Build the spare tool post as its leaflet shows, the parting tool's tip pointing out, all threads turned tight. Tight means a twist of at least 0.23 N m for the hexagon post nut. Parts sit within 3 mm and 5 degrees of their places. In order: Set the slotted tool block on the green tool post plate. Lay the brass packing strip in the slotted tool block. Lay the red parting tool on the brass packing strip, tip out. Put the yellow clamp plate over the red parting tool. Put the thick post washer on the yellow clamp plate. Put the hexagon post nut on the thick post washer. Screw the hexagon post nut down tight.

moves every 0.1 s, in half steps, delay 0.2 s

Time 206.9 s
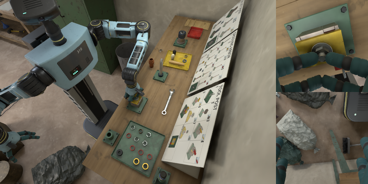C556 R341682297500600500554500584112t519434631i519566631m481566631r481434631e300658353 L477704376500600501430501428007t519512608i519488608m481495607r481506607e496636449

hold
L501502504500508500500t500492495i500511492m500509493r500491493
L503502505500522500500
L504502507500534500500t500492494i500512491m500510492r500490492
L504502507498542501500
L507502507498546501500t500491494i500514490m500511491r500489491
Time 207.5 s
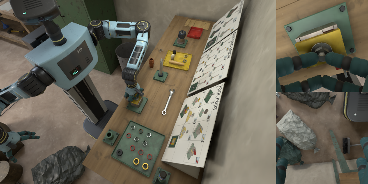C556 R341682297500600500554500584112t519434631i519566631m481566631r481434631e300658353 L477704377500600501422501437007t519511608i519488608m481495607r481506607e496636449

L507502507500548500500
L507502507500548500500t500490493i500515489m500511490r500488489
L506502506500548500500
L508502505500548500500t500490492i500516488m500512489r500487488
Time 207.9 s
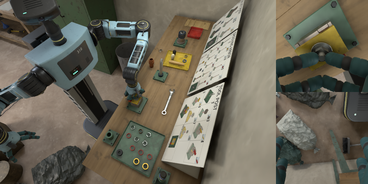C556 R341682297500600500554500584112t519434631i519566631m481566631r481434631e300658353 L478704377500600500410500456007t519511608i519488608m481495607r481506607e496636451

L508502505500548500500
L508502505500548500500t500489492i500517487m500513488r500486488
L508502505500548500500
L507502503500548500500t500488491i500517485m500514487r500485487
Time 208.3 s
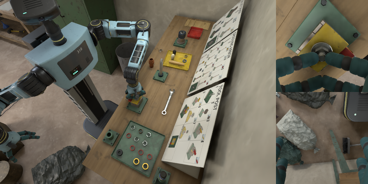C556 R341682297500600500554500584112t519434631i519566631m481566631r481434631e300658353 L480704378500600500401500484007t519511608i519488608m481496607r481505607e496636451

L508502502502548499500
L508502502502548499500t500488490i500518484m500515486r500485486
L508502502500548500500t500487490i500519484r500484485
L507502500500548500500t500487489i500519483m500516485r500484484e501490497
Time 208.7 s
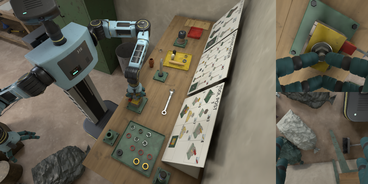C556 R341682297500600500554500584112t519434631i519566631m481566631r481434631e300658353 L481704378500600500400500506007t519511608i519488608m481496607r481505607e496635451

L507502500500548500500
L507502500500550500500t500486489i500520482m500516484r500483484
L507502500500550500500t500486488i500520481m500517483r500483483
L506502498500542500500
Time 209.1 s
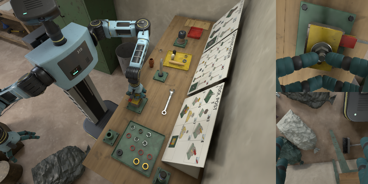C556 R341682297500600500554500584112t519434631i519566631m481566631r481434631e300658353 L482704377500600500405500531007t519511608i519488608m481496607r481505607e496634451

L504502499502528499500i500521479m500517482r500482481
hold
L501502502
hold
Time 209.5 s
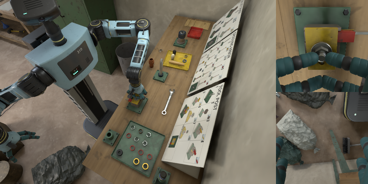C556 R341682297500600500554500584112t519434631i519566631m481566631r481434631e300658353 L483704377500600500412500547007t519511608i519488608m481496607r481505607e496634451

hold
L503502501500518500500
L504502499500532500500
L506502498500544500500
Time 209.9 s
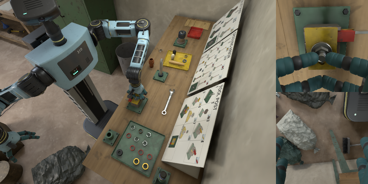C556 R341682297500600500554500584112t519434631i519566631m481566631r481434631e300658353 L483704377500600500413500548007t519511608i519488608m481496607r481505607e496634451

L505502497500546500500
L503502498500536500500
hold
L499504498
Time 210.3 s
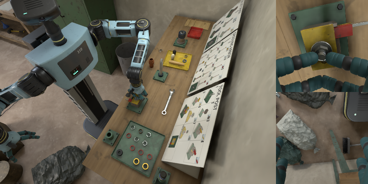C556 R341682297500600500554500584112t519434631i519566631m481566631r481434631e300658353 L484703377500600500426500567008t519512608i519487609m481496607r481505607e496634451

hold
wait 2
L497504499502504499500t500491494i500513490m500510492r500490492
Lt500499500i500500501m500500499r500501500
Lt500502500i500498500m500498500r500502500
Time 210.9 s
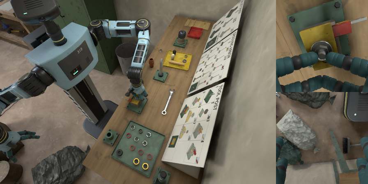C556 R341682297500600500554500584112t519434631i519566631m481566631r481434631e300658353 L484703377500600499427500568008t519512608i519487609m481496607r481505607e496634451

L497504499502496499500t500501501i500501500m500499502r500500502
L492504503502460499500t500495498i500508495m500507497r500493496
L488502508500424500500t500497499i500505498m500504498r500495498
L488502508500428500500
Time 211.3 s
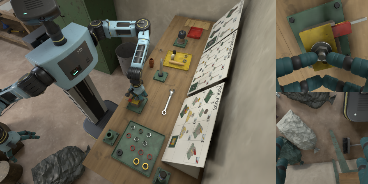C556 R341682297500600500554500584112t519434631i519566631m481566631r481434631e300658353 L483704377500600500424500565009t519512608i519487608m481494608r481507609e496634451

L493502507500454500500t500497499i500505498m500504498r500496497
Li500505497m500505496r500495496
hold
Lt500496498i500507497m500506496r500494496
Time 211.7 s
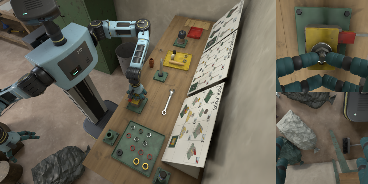C556 R341682296500600500554500584112t519434631i519566631m481566631r481434631e300658353 L482704377500600500408500539007t519511608i519488608m481494608r481506609e496635451

L499502503500498500500i500507496r500493495
Lt500495497i500508495m500507495
Lm500508495r500492494
hold
Lt500494496i500510494m500509494r500491493
hold
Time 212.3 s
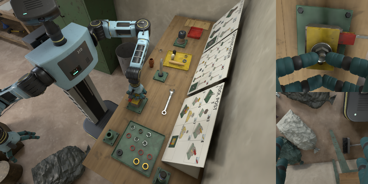C556 R341682296500600500554500584112t519434631i519566631m481566631r481434631e300658353 L482703377500600500407500537007t519511608i519488608m481496608r481505608e496635451

Lt500493495i500511493m500510492r500490492
hold
Li500512492m500510491r500489491
hold
Lt500492494i500513491m500511491r500488490
Li500514490m500512490r500487489
hold
Lt500491493i500515489m500513489r500487488
hold
L502504503500506500500t500490492i500515488m500514488r500486487
L502504503500518500500
L504502502500528500500t500489492i500516487m500514487r500485486
L506502501500534500500
L504502499500538500500t500489491i500517486m500515486r500484485
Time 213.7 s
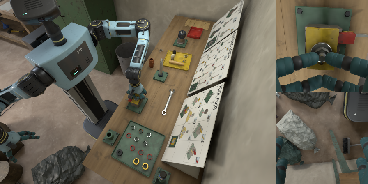C556 R341682296500600500554500584112t519434631i519566631m481566631r481434631e300658353 L482704377500600500410500544007t519511608i519488608m481496608r481505608e496635451

L504504499500540500500
L503504498500534500500t500488490i500519484m500516485r500483484
L502504499
Lt500487489i500520483m500517484r500483483
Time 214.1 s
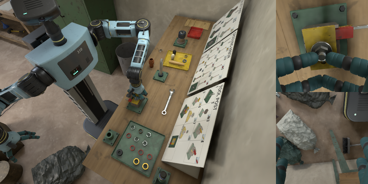C556 R341682297500600500554500584112t519434631i519566631m481566631r481434631e300658353 L483703377500600500420500560008t519512608i519488609m481496608r481505608e496635451

Lt500486488i500520482m500517483r500482482
hold
L497504499502504499500i500521481m500518482r500482481
hold
Lt500485487i500522480m500519481r500481480
Lt500488490i500518485m500515485r500484485
Lt500496497i500507496m500506496r500494496
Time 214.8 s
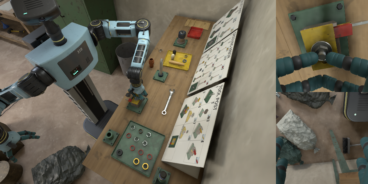C556 R341682297500600500554500584112t519434631i519566631m481566631r481434631e300658353 L484703377500600500423500563008t519512608i519488609m481496608r481505608e496635451

L497502499t500501500i500499500m500499500r500501500
Lt500503500i500496500m500497500r500503500
L498498501t500506500i500494500m500495499r500505499
L498486501t500511501i500489501m500487500r500513500
L499468503t500506500i500493500m500489500r500510500
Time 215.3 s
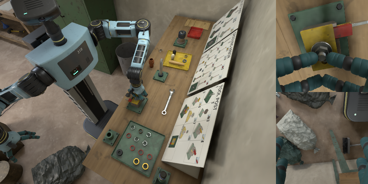C556 R341682297500600500554500584112t519434631i519566631m481566631r481434631e300658353 L483704377500600500423500564012t519514608i519486608m481493608r481508609e496635451

L498450501t500511505i500488505m500483504r500516503
L497436499t500509505m500485506r500514505
L491428494
L489422490t500503502e498462489
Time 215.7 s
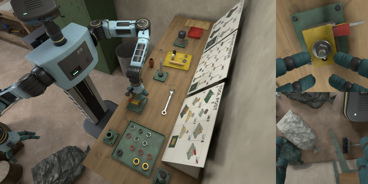C556 R341682297500600500554500584112t519434631i519566631m481566631r481434631e300658353 L483698376500600500424500564034t519525611i519475611m481479610r481522610e496632451

L487428487e496460483
L488438489e497468488
L491458494
hold
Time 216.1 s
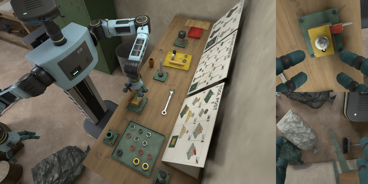C556 R341682296500600500554500584112t519434631i519566631m481566631r481434631e300658353 L482685374500600500424500565044t519530614i519470614m481470614r481530614e496626449

hold
hold
hold
hold
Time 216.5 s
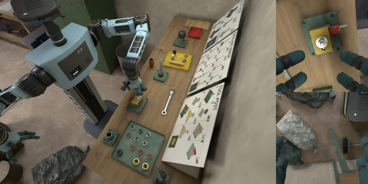C556 R341682296500600500554500584112t519434631i519566631m481566631r481434631e300658353 L481683374500600500424500565044t519530614i519470614m481470614r481530614e495625449

hold
hold
hold
hold
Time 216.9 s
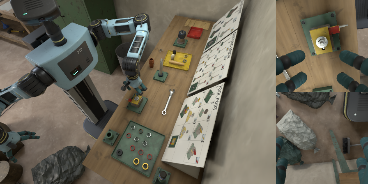C556 R341682296500600500554500584112t519434631i519566631m481566631r481434631e300658353 L481683374500600500424500565044t519530614i519470614m481470614r481530614e495625449

hold
hold
hold
hold
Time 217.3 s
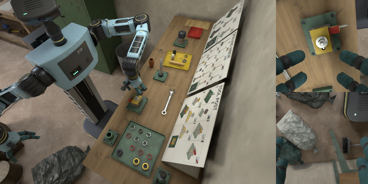C556 R341682296500600500554500584112t519434631i519566631m481566631r481434631e300658353 L481683374500600500424500565044t519530614i519470614m481470614r481530614e495625449

done
